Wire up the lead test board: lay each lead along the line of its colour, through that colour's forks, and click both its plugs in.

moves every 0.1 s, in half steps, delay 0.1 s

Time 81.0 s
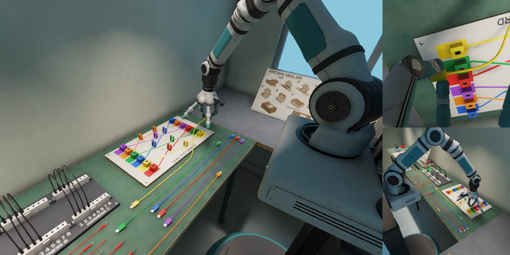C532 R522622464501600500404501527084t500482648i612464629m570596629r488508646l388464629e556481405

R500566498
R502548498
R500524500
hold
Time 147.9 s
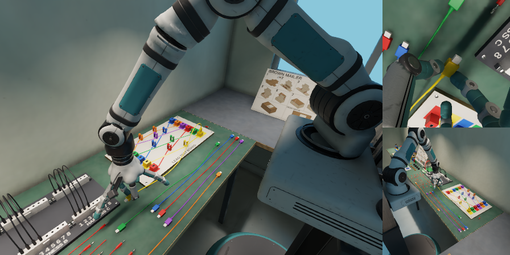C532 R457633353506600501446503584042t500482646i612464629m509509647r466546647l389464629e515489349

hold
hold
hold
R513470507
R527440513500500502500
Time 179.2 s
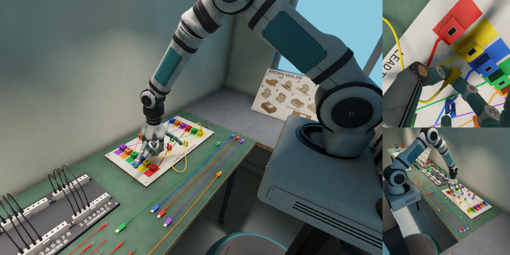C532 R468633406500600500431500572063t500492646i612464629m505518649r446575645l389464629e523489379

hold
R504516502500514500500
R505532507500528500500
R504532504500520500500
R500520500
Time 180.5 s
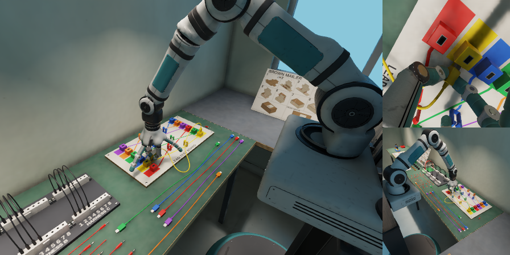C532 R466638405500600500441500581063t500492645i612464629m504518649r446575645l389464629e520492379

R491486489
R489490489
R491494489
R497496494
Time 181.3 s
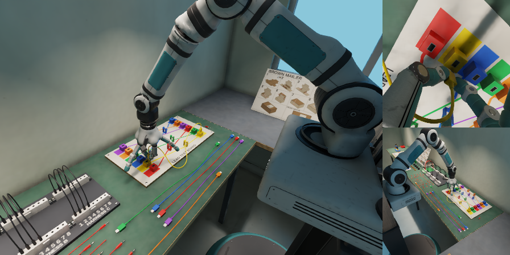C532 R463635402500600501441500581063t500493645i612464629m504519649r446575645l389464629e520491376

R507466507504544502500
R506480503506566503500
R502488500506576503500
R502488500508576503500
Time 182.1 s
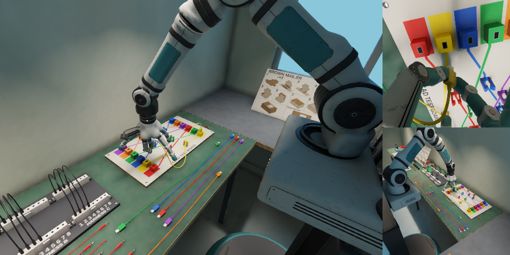C532 R464627403502600509527491596063t500493645i612464629m504519649r446575645l389464629e523485373

R494498497506564499500
R496498498504550498500
R498498498502528500500
hold
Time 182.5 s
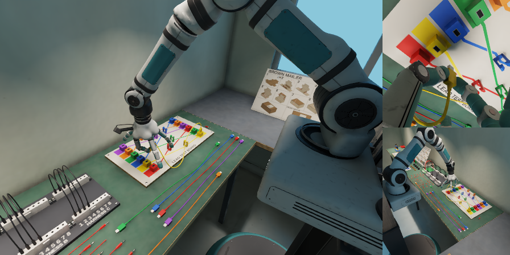C532 R462627402508599511568486572063t500493645i612464629m504519649r446575645l389464629e520488371

hold
R493510487494500497500
R485522474488500495500
R486530478488498495500
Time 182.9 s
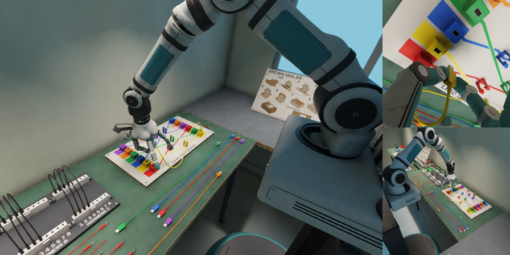C532 R461627401509599510571487569063t500493645i612464629m504519649r446575645l389464629e519489371

R495528489
R502516498498500500500
hold
R502498500
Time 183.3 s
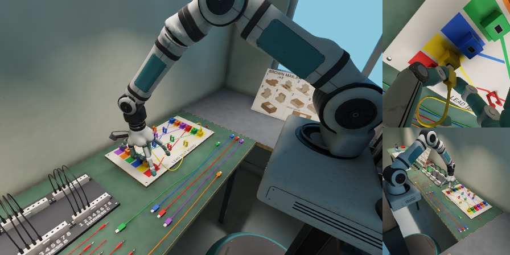C532 R459633398512599505570488570063t500493645i612464629m504519649r446575645l389464629e516494372

hold
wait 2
R504500500
R504502500
R504502500
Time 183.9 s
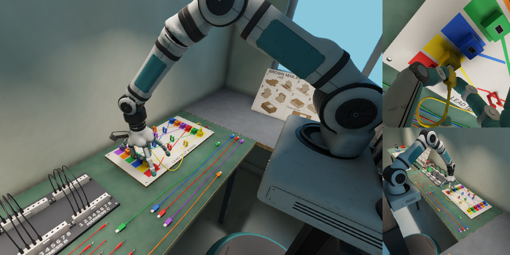C532 R459634398512599504570489570063t500493645i612464629m504519649r446575645l389464629e516495372

R504502500
R504502500
R502502500
hold
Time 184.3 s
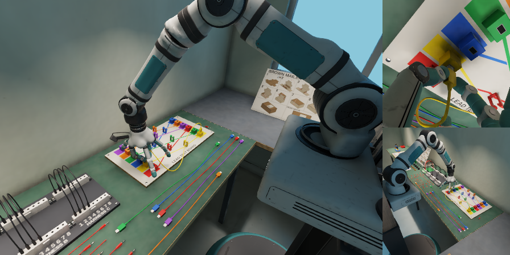C532 R460634398512599505570489570063t500493645i612464629m504519649r446575645l389464629e516495372

R502500500
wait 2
R500500502497500494500
R500500502495500489500
R498500504495500487500
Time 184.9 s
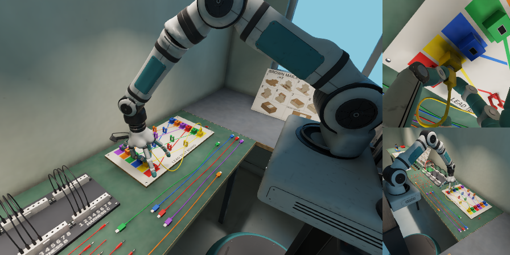C532 R459635398514599504570488570063t500493645i612464629m504519649r446575645l389464629e515496372

R498500502497500488500
R500500502499500492500
R502500500
R504502500
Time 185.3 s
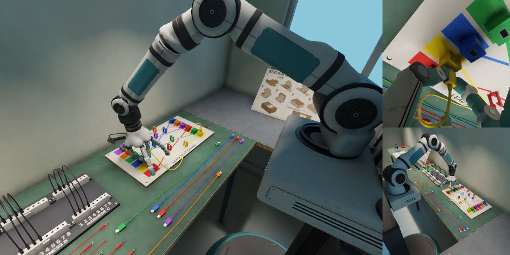C532 R459635398522598501569484571063t500493645i612464629m504519649r446575645l389464629e513501373

R504504500
hold
hold
hold
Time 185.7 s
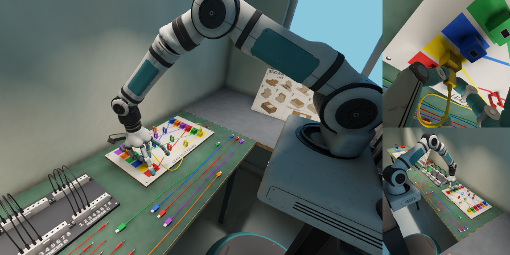C532 R459635398522598501569483571063t500493645i612464629m504519649r446575645l389464629e513501373

R502502500
R502504500
R504506500
R504506500
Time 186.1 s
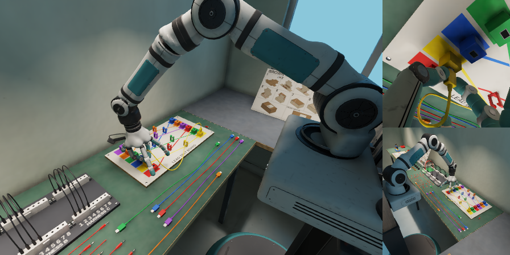C532 R459635398522598501569483571063t500493645i612464629m504519649r446575645l389464629e512501373

R504506500
hold
hold
R502502500
R502500500
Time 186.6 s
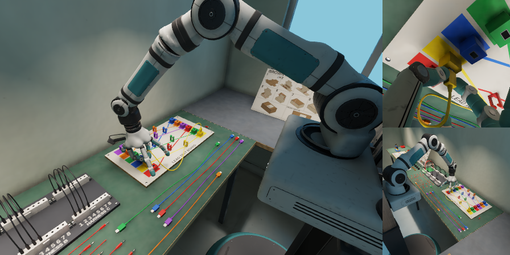C532 R459636398522598501569483571063t500493644i612464629m504519649r446575645l389464629e512501373

R502500500
hold
hold
Rt500493500m504506500r503496501
Rt500490500r511486506
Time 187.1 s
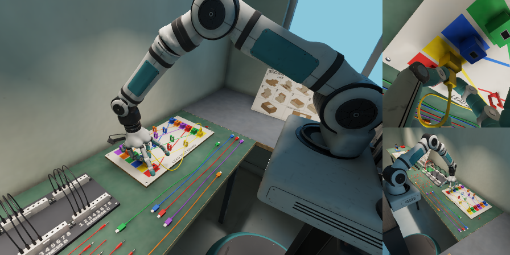C532 R459636398522598501569483571063t500493644i612464629m504519649r446574645l389464629e512501373

Rt500490499m504506500r511486505
Rt500495501m506505500r511486505
Rt500500502m507502500r510485503
Rm507499499r510485502
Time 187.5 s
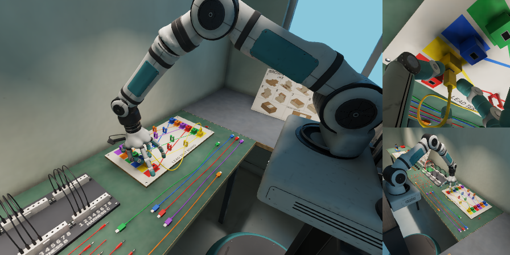C532 R459636398522598501569484571061t500483644i612464629m509525648r458559651l389464629e512502373

Rt500501501m505498499r510485501
Rt500500501m503498499r511485500
Rm502499499r511486499
Rr511486498
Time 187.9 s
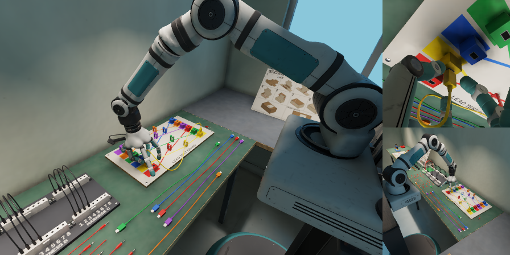C532 R459636398522598501569484571047t500484646i612464629m515523647r470541653l389464629e512501373

Rr510486497
Rr510486496
R504496500r509488496
R502492500
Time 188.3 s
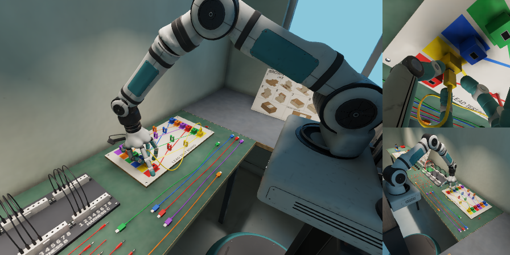C532 R459636398522598501569484571033t500484647i612464629m516523647r483524649l389464629e512501373

R504488502500500504500r503496498
R508482505498500524500
R511478509498502542500
R511474511498502534500
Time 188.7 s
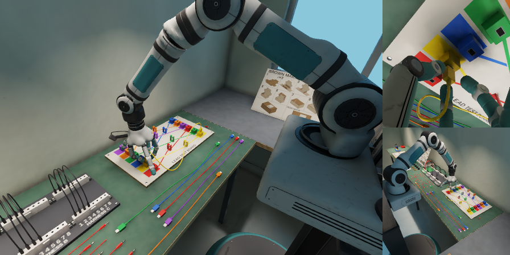C532 R459633398510599500570492571028t500484647i612464629m516523647r487518647l389464629e515497373

R507480509
R502490504
R502496500
hold
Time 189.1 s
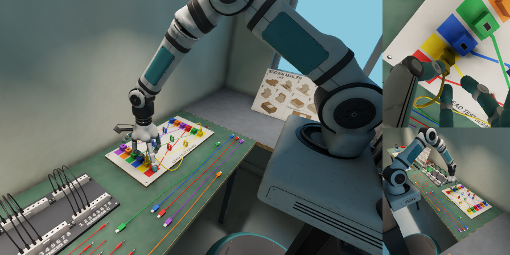C532 R460630400500600500571500570028t500484647i612464629m516523647r487518647l389464629e520489374

hold
Rt500502500i501500500m499498500r501498500l499500500
Rt500505500m497496500r503496500
Rt500505500m495493500r505493500l499500500
Rm494491500r505493500
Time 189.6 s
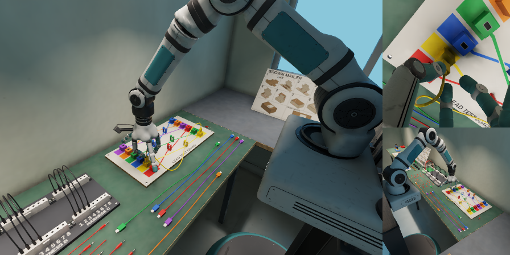C532 R460630400500600500571500570023t500487647i613463628m515521647r489516647l387463629e520489374

Rm493490500
Rt500501499m496495499r501499499
Rt500511494i497501502m496494495r505493495l503501503
Rt500501500i499500500m499498500r501498500l501500500
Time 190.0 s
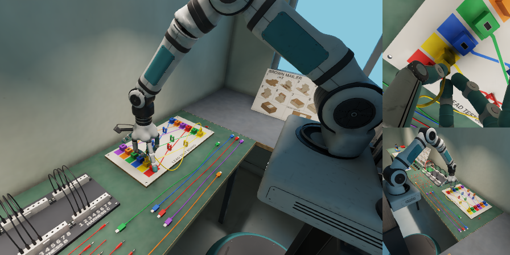C532 R460630400500600500571500570009t500490646i613464629m508511646r493510646l387463629e520489374

Rt500500499m499499500r500499500
Rt500510493i499500501m493492495r506492494l502501502
Rt500521485i498501502m487484487r512484487l504501503
Rt500521485i495501504m488484487r512484487l506502505
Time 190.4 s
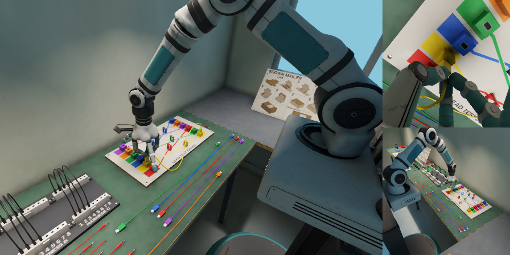C532 R460630400500600500571500570002t500493644i611464630m506507644r494508645l389464630e520489374

R502498500t500518487i494502505m491490491r511485488l506502505
Rt500514491i494502505m494493495r508488492l506502505
R502500500t500510494i495502504m496497497r506491494l506502504
R504504500t500506496i495502504m498500499r504494496l506502504
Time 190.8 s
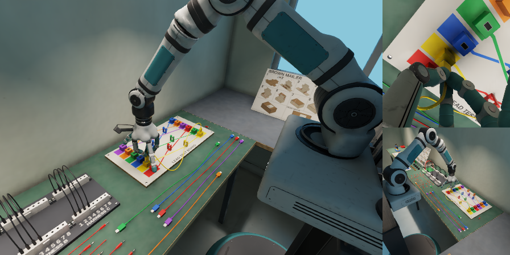C532 R460630400500600500571500570000t500494644i605466635m505504643r494509645l396466637e520489374

R504508500t500502499m500503501r502497498
R504512500i498500501l499500500
R504518498i501499499r502497499l497499498
R506522499i503499498l496499497
